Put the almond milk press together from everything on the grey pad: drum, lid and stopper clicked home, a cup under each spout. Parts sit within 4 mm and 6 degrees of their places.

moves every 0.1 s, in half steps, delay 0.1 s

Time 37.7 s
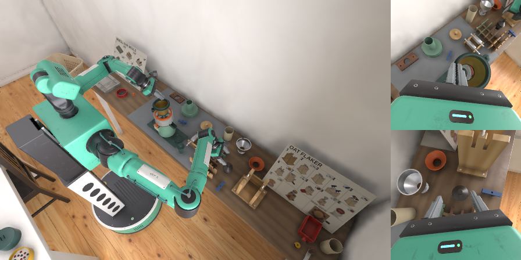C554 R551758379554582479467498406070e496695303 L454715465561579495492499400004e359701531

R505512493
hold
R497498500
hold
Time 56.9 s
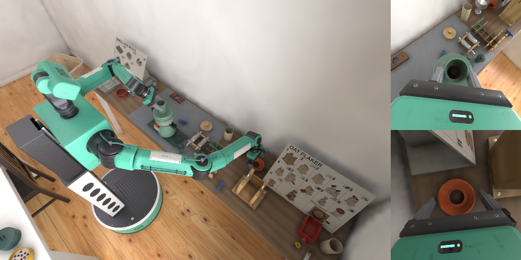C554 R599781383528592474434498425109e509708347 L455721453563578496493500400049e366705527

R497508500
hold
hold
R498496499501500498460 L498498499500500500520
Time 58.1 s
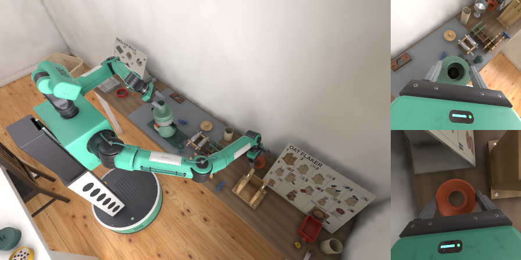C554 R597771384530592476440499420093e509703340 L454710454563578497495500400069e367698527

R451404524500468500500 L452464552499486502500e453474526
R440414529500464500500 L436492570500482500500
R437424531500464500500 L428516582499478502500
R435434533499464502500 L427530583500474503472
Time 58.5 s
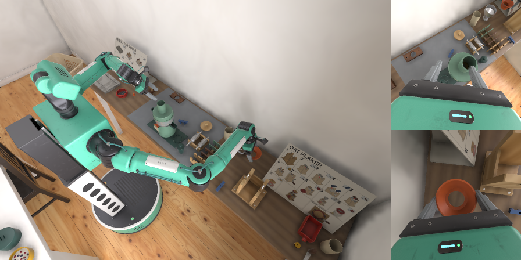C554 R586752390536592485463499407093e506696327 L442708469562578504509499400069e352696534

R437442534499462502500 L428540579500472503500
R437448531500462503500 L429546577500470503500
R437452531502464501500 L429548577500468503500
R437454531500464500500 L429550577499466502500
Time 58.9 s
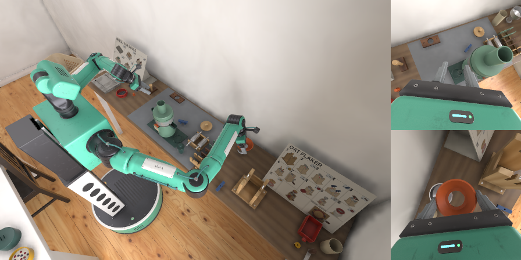C554 R573741397538592496490499400093e504693320 L427717486558579518531499405041e332702538

R437458531500464500500 L430554575499466502500
R437460534500464500500 L430556575500466503500e410520500
R438462532499462502500e497488490 L431558574500466503500e410516496
R439464531500462503500 L432558572499466504500e413518492
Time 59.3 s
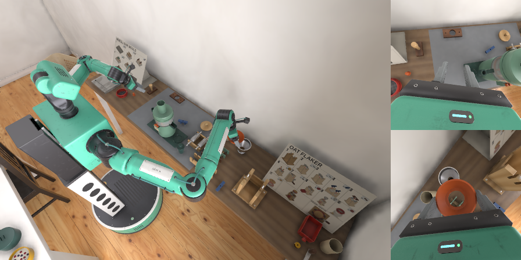C554 R559733404538592506518499402093e502691316 L412730503551580532554499416041e311707538

R438466530502464501500 L431560571499466504500e416516487
R437468531500464500500 L431562571500468503500
R437468531500464500500 L432560569500470503500
R437470531500464500500 L432562569499472502500
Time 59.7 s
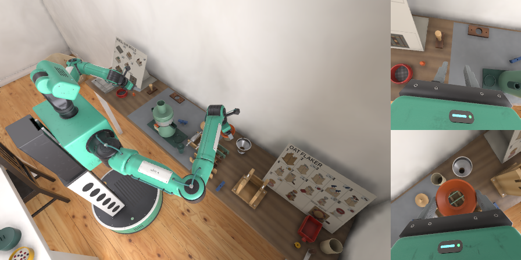C554 R546726411534593516545499411093e502689314 L397743518540582542573500431041e292710534

R438470530500464500500 L433564568500472500500
R438472530500464503500 L434566566502476501500
R438472530500464503500 L438566564500478503500
R435472530500464500500 L443564557499484502500
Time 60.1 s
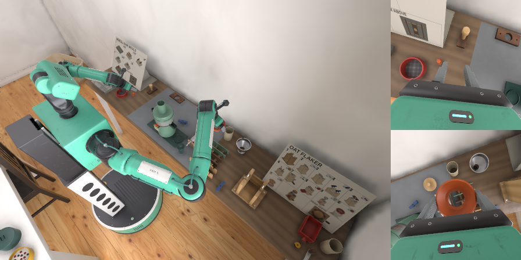C554 R532720418527593525568500426093e502688315 L383758533530582548584501446041e276711528

R435474530500464500500 L451558549500490500500e455490481
R432474531500462500500 L463548535e473492486
R432476531500462500500 L479536519500498500500e486500492
R432476531500464500500 L490524508e497502498
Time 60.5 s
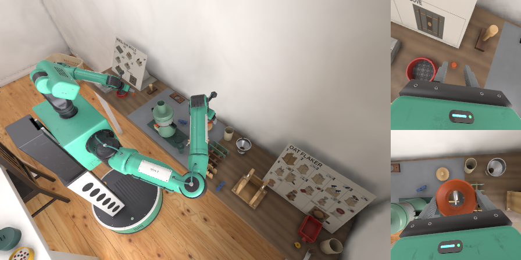C554 R518714425520593532586500448093e503687318 L376769542528582549587501451041e269709525

R432476531502464501500 L497510500
R428476530502464501500e509490529
R425476530499464502500e512488535
R423476534499464502500e513486544
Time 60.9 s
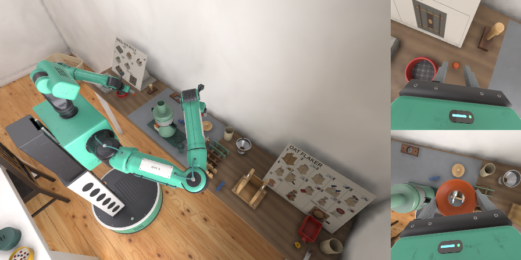C554 R502709432510593536596500474093e505685324 L375771542527582549587501451041e269709525

R420478537500464500500
R416478536500462500500
R410478537500462500500
R406480539502464501500
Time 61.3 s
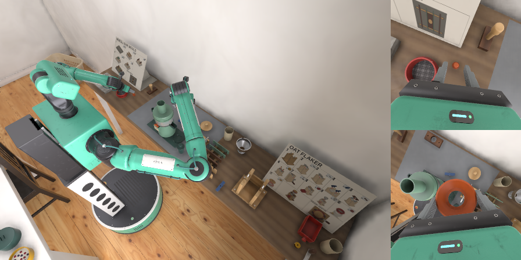C554 R484705440499593537600500502093e508683336 L375771542527583549587501451041e269709525

R401482540502466501500e509482575
R400486542500468500500e508480579
R401492543500472500500e504484588
R410502537502480501500e501492579
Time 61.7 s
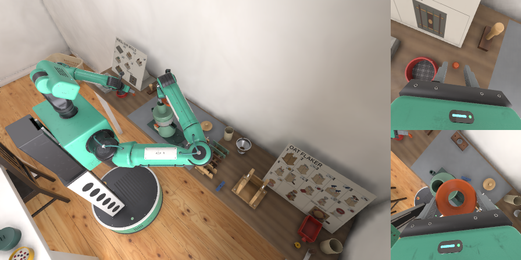C554 R463702450490593536597500525093e510679353 L375771542527582549587501451041e269709525

R426514529e498498565
R450522519e498502545
R477528508
R496524499
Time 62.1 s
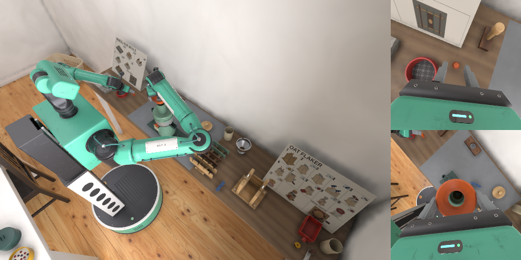C554 R451707455489592536596500529093e510679363 L375771542528583549587500451041e269709525

hold
hold
R500498497
hold
hold
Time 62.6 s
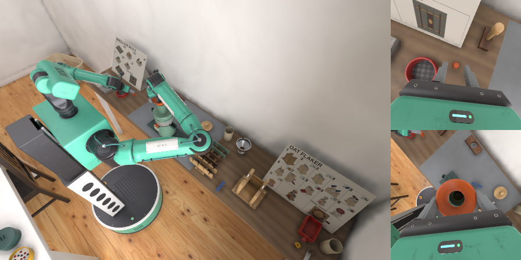C554 R452708455488592536596501529093e510680362 L375771542527583549587501451041e269709525

hold
hold
R501500496
L502498497
R501498496
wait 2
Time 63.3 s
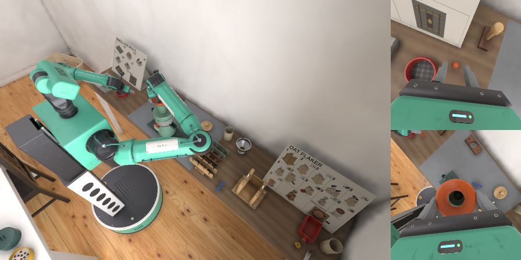C554 R452708455488592536596501529093e510680362 L376771542527583549587501451041e270709525

hold
R501502498
R501506498
R501508498
R500508497498500499500
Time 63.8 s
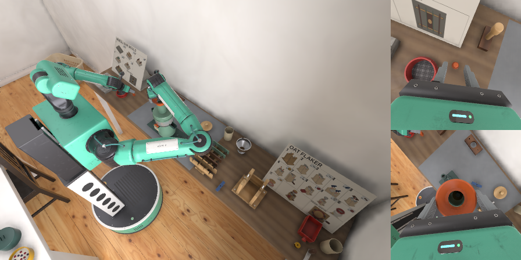C554 R452709455488592536596501529093e510681362 L376771542528583549587501451041e269709525

R500510497
R500510497
R500510497
R500510497
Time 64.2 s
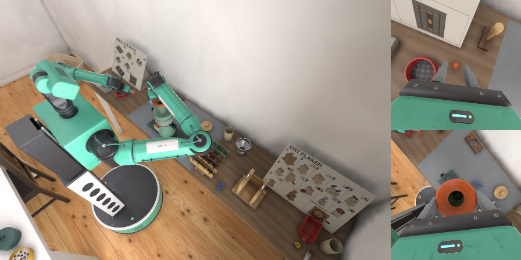C554 R452712455489593536596500529093e510682362 L376771542528583549587501451041e269709525

R500510497
R500506497
R500502497
hold
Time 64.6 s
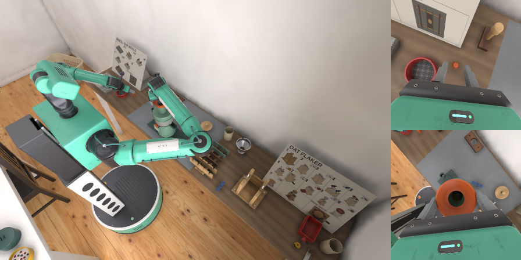C554 R452714455489593536596500529093e510683362 L376771542527583549587501451041e269709525

hold
L505510503
L510522510501500498500
L509532509
L504534505
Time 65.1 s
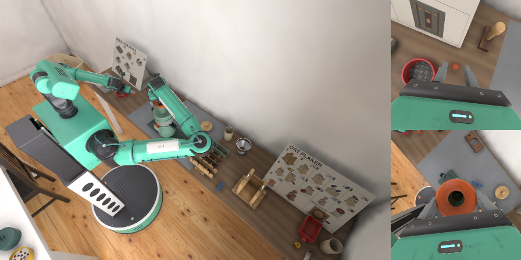C554 R452714455489593536596500529093e510683362 L377774543528582550587500451041e271712525

L502528501
L501518498
L500508497
hold
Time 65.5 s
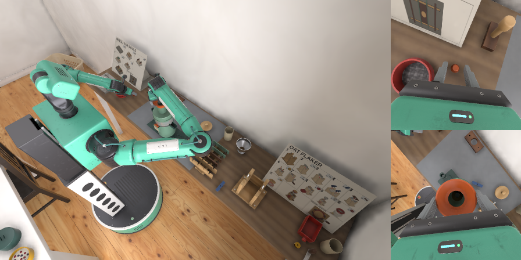C554 R452714455489593536596500529093e510683362 L378780544528582550587500451041e272714525

hold
R500500497500500500517 L500498497500500500460
L500498497500500500460
L500498497500500500473
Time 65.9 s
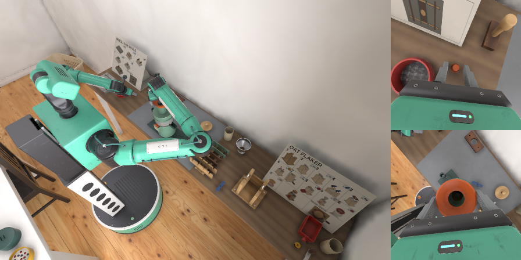C554 R452714455489593536596500529110e510683362 L377780544528582550587500451017e272714525

hold
R498494499 L498494499
R497476498 L501478496
R499456494 L508460489501502498500
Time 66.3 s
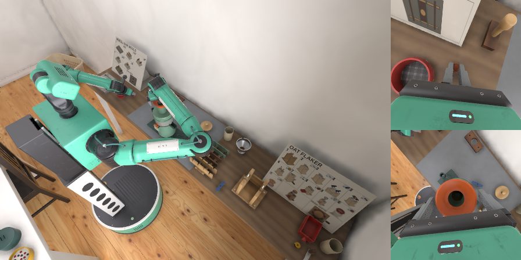C554 R452713455489593536596501529110e510682362 L377780544528582550587500451014e272713525

R505436482 L523448470501508498500
R509426470 L540442450500514500500
R510430461e497468469 L552444434500520500500
R510442461 L557446425500522500500e553506522
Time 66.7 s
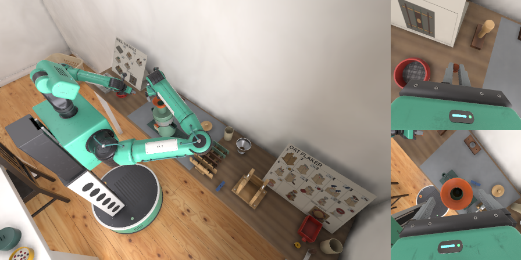C554 R453699451489593536596500529110e509675358 L384769536532582547583500444014e276713528

R509458470 L558448424500526500500e560506523
R507472480 L558450424500528500500e563506522
R502486490 L558452424500530500500e568504521
R499494494 L560452422500530500500
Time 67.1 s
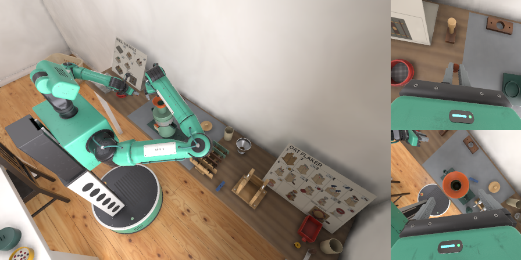C554 R455691446489593536596500529110e509673354 L396758520541582540570500429014e290714533

L561454420498530499500
L559456419498530499500
L559456419500530500500
L559456419500528500500e595492511
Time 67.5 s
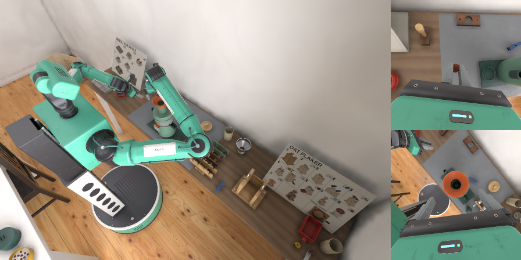C554 R455691445489593536596501529110e509673354 L410748502549582530552500415014e308715536

R498498499 L559458419500526500500e597490507
L559462419500524500500e603492499
L556466420498522499500e601492492
L552470426498518499500
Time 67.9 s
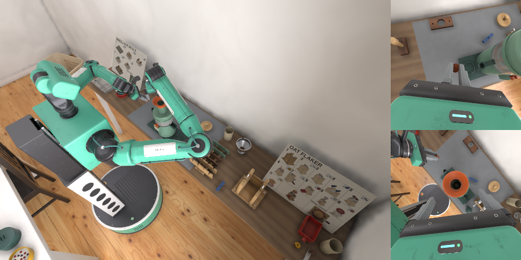C554 R455691445489593536596501529110e509673354 L423739485554582520535500406014e331713536

L544480438501510498500
L533492453501504498500
L517510473
L504522491
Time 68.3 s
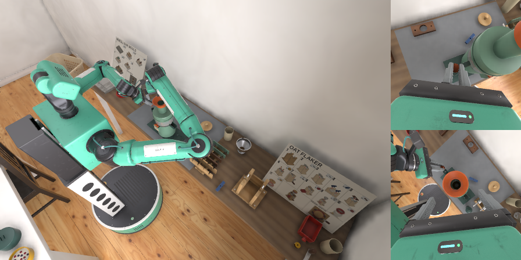C554 R456691445489593536596501529110e509673354 L432737473555582516528500404014e345714533

L498516499
hold
hold
hold
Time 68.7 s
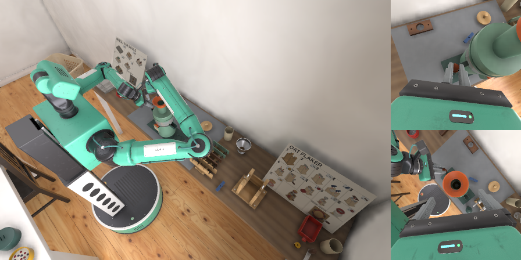C554 R456691445489593536596501529110e509673354 L433740472555582516528500404014e345715533

hold
hold
R494498501 L496498502
hold
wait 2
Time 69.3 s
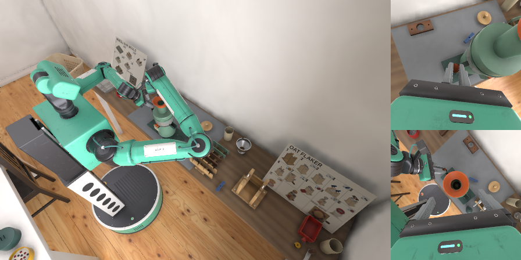C554 R455691445489593536596501529110e509673354 L432740473555582516528500404014e344715533

L497504500
L495508504499500502500
L495508504
L497508500
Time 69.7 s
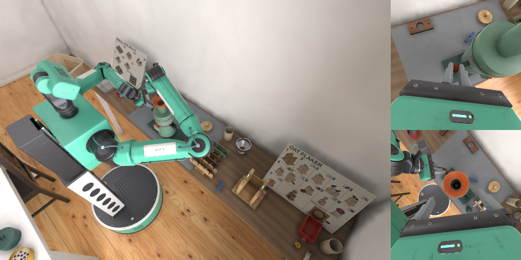C554 R455691445489593536596501529110e509673354 L432741473555582516528500404014e343716533

L498510499
L498510499
L498510499
L497512500
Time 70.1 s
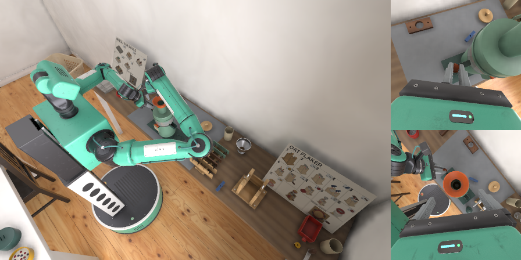C554 R455691445489593536596501529110e509673354 L432743473555582516528499404014e343717533

L496514502
L497514500
L497518500
L497522500500500503500
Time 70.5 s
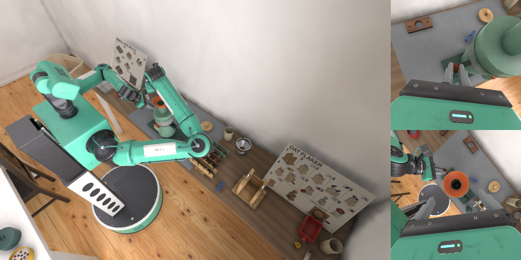C554 R455691445489593536596500529110e509673354 L432745473556581516528500404014e342718533

hold
hold
L497512505498500506500
L497506505499500509500
L498500506
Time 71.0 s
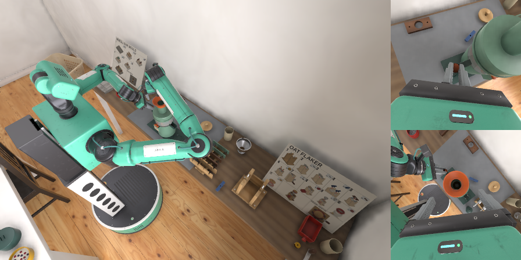C554 R455691445489593536596501529110e509673354 L432745473555582515528499404014e342718533

L498496506
hold
hold
L498498506503498500518
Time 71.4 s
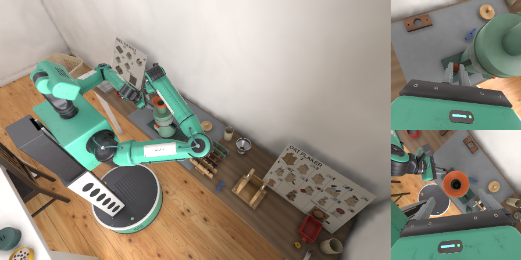C554 R455691445489593536596501529110e509673354 L432745473553583515527500404014e343718533

L498496506
L498478506e504480505
L496454502
L488434514500500500500
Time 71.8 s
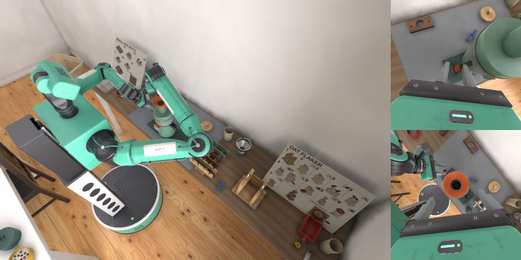C554 R455691446489593536596501529110e509673354 L432740474553583516528501404032e344714534

L480426528
L478432536
L480444535500500500520
L484458530
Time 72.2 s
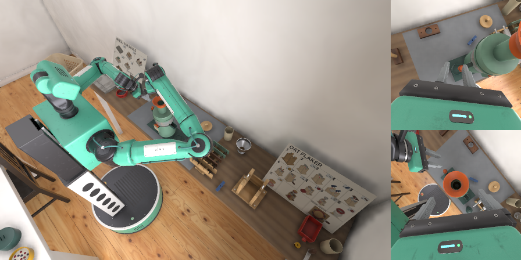C554 R455691445489593536596501529110e509673354 L428726481553583516528500404044e338706537

L488472521
L493486510
hold
L498498499
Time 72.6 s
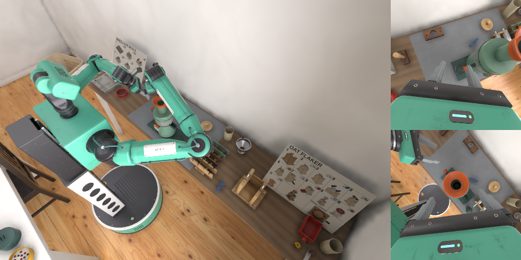C554 R455691445489593536596501529110e509673354 L427722484553583516528501404052e335704538

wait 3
R498492499e502496501 L498492499e497490500
R498480499e502484501 L498480499e497478500
R497466498e500470500 L497466498e497468500
R497456498e499462502 L497456498e500462500
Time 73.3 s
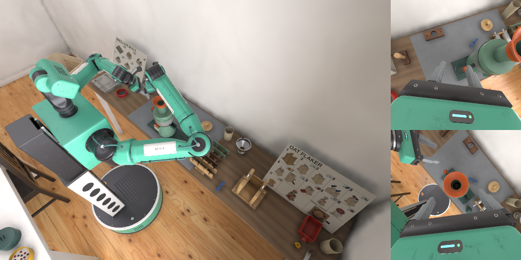C554 R455688445489593536596501529110e509669354 L427719484553583516528501404052e335699538

R498446499e499456504 L498446499e502456501
R497448500e499456504 L498448499e500456500
R497456500e500460503 L498456499e498458499
R498460499e502462501 L498460499e497460500
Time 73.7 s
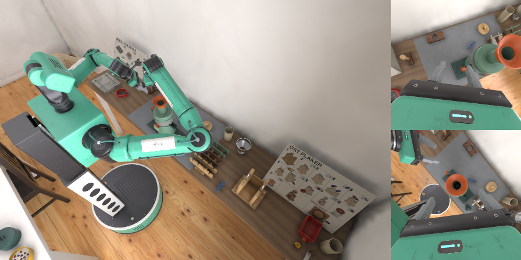C554 R455677446489593536596501529110e509659355 L427709484553583516528501404052e335689538

R498456499e500460500 L498456499e497458500
R497458498e500462500 L497458498e497462500
R497460498e502464501 L497460498e497464500
R498456499e502460501 L497456500e498460499
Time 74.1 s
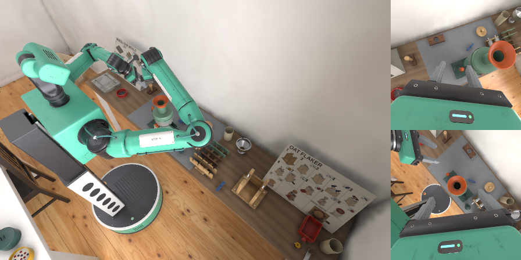C554 R455668445489593536596501529110e509650355 L427700484553583516528501404052e335680538

R498456499e500458500 L497456500e497458500
R497460498e500462500 L498460499e498462499
R497460498e502462501 L497460498e500462500
R497462500e502462501 L498462499e497464500
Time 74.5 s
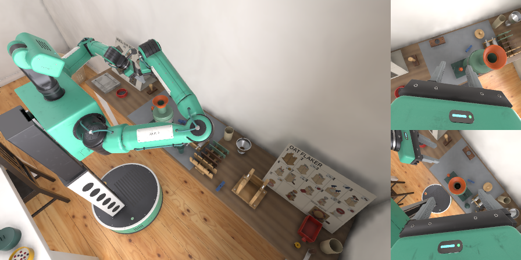C554 R455659445489593536596501529110e509640355 L427691484553583516528501404052e335671538

R497472500e500470500 L498472499e496472499
hold
hold
hold
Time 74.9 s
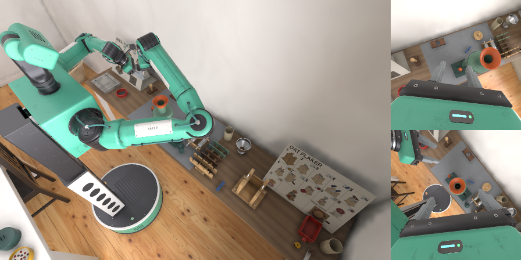C554 R455655445489593536596501529110e509637354 L427686484553583516528501404052e335667538

hold
R497496498
L497496498
B499497500
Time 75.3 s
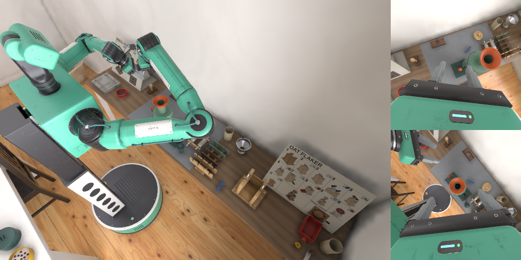C554 R455655445489593536596501529110e509636354 L427686484553583516528501404052e335667538

B498490500
B496481500
B494472500
B492464501
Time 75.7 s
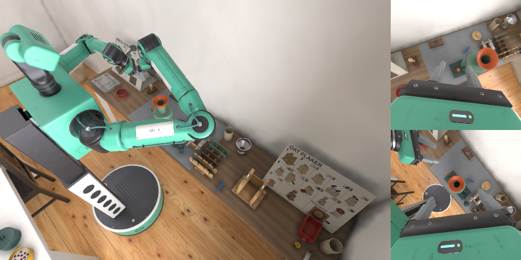C554 R459655440489593535596500529110e513636348 L431686478553583516528500404052e339667531

B490457501
B489451500
B488446500
B487441501
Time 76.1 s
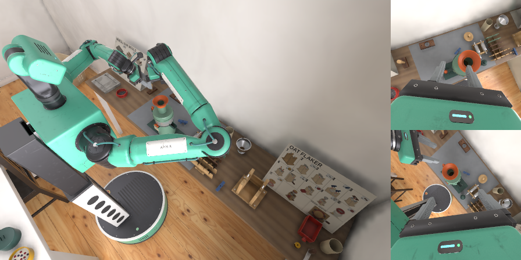C554 R472655422489593536596500529110e526636330 L443686460553583516528500404052e351667514

B486437501
B485434500
B485433500
B485432501
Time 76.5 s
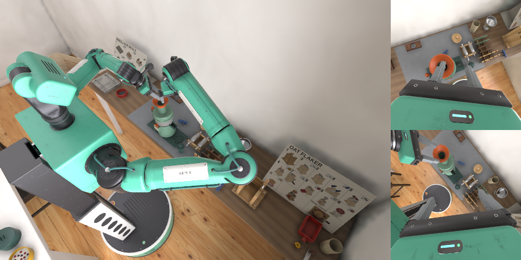C554 R489655398488593536596501529110e543636307 L460686436553583516528501404052e368667490

B485433501
B485435500
B486438500
B487442501
